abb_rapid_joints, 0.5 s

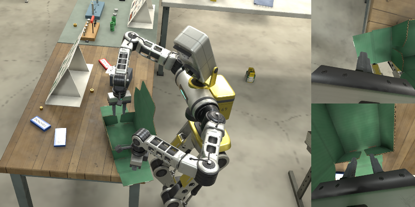R joints 109 37 -107 112 -78 80 -21, 398 -122 945, 1 0 -100, 100 4 1, 39. L joints 101 65 -96 117 -84 84 30, 401 251 949, 8 -11 -99, -36 -93 8, 0. Torso joints 370. Base. Camera 671 1251 2199, -25 -72 -65, -96 26 7
T_ROB_R: MoveAbsJ [109.0,37.0,-106.7,111.8,-78.2,79.6,-20.7], vmax, fine, tool0;
T_ROB_R: g_MoveTo 39.2;
T_ROB_L: MoveAbsJ [100.8,65.5,-96.2,116.7,-83.8,83.6,30.2], vmax, fine, tool0;
T_ROB_L: g_MoveTo 0.0;
Set_torso [369.7];
Set_base [0.0,0.0,0.0];

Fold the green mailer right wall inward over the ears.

T_ROB_R: MoveAbsJ [108.4,36.9,-107.3,111.8,-78.7,79.2,-20.7], vmax, fine, tool0;
T_ROB_R: g_MoveTo 40.2;
T_ROB_L: MoveAbsJ [95.7,67.8,-104.2,116.8,-92.1,80.8,50.9], vmax, fine, tool0;
Set_torso [370.6];
Set_base [-0.2,0.0,0.0];
